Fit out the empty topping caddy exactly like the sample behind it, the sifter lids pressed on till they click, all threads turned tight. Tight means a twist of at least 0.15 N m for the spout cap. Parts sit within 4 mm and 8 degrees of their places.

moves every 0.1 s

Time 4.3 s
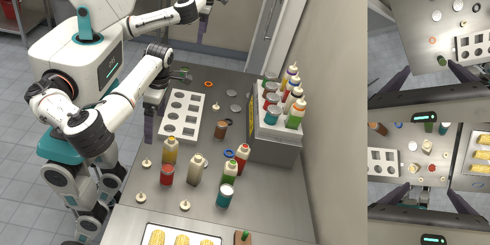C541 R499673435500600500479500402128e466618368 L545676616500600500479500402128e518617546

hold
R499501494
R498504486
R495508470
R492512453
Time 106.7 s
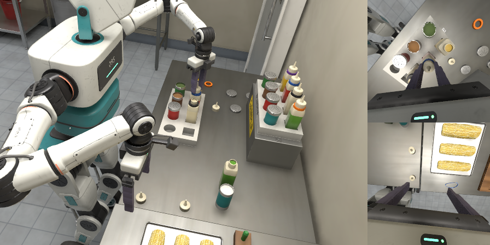C541 R491686383500600500479500402128e427637348 L540701535500600500577499564036e498627598

L501501499499554501500
L501501499500553501500
L500501499500553500500
L499501499499554500500
L499501499499554500500e499501501
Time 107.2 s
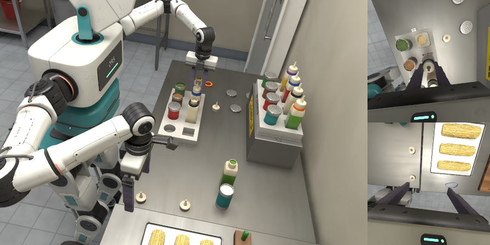C541 R491686383500600500479500402128e427637348 L540702535500600500595500468036e499629598

L500501499500554501500
L500501499500554501500
L500501499500553500500
L499501499500553500500e500500500
L499501499500554500500
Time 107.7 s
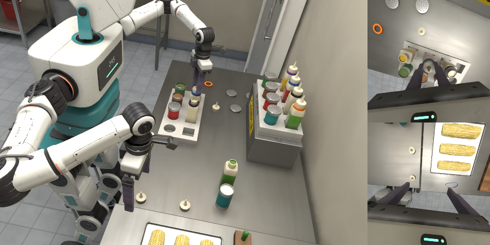C541 R491686383500600500479500402128e427637348 L540702535500600501522501402036e499629598

L500501499500554501500
L500501500500552501500
L499501500499545500500
L499501500499536500500e499501501
L500501500500521500500
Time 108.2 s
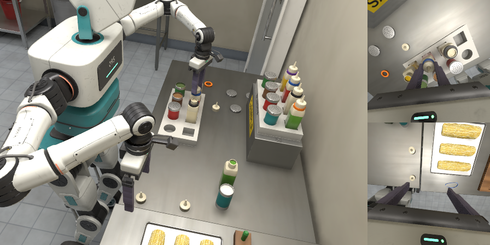C541 R491686384500600500479500402128e427637348 L540702535500600500443500418036e499631598

hold
L500501500500501500500
hold
L500501500500500500511
hold
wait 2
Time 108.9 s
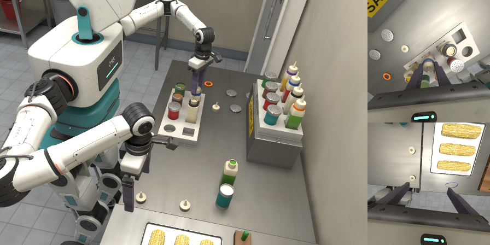C541 R491686383500600500479500402128e427637348 L540702535500600500441501420047e499631598

hold
L500500500
hold
hold
L501499500499485500500
L501499501499469500500
